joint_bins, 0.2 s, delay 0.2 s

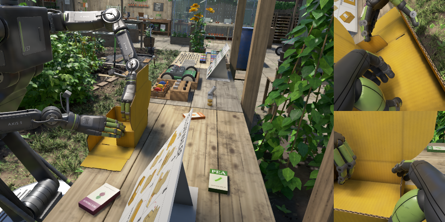R joints -3 38 -24 112 23 -23 55, 455 -135 58, 31 66 -69, 95 -14 29, 96, tips 17 -19 119, 21 113 119, 5 114 121, -13 113 118, -28 111 98. L joints 99 13 -138 79 -16 25 104, 492 6 67, -1 1 -100, -7 100 1, 36, tips 15 -21 124, 22 -72 125, 4 -72 126, -13 -72 122, -27 -75 109. Torso joints 443. Base. Camera 763 -1017 514, -8 93 -37, 99 11 5

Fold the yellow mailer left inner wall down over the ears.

128 128 128 128 128 128 128 255 128 128 128 128 128 128 128 127 128 129 129 128 128 128 128 123 128 130 124 126 128 127 96 128 128 128 128 128 128 128 128 128 128 128 128 128 128 128 128 128 128 128
